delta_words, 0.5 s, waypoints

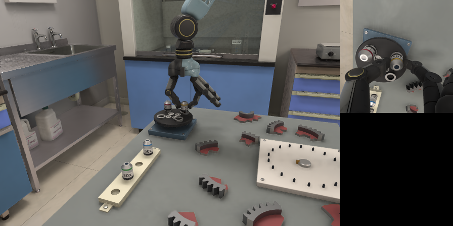R 46 329 866, 0 100 0, 99 0 -15, 21, tips 0 -23 175, 30 126 156, 0 22 177, -30 125 157. Camera 428, -1 39 92, 100 3 0

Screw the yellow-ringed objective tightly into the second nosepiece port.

R down 2 cw 30 close 15t500528487i500500500m500458477r500502499
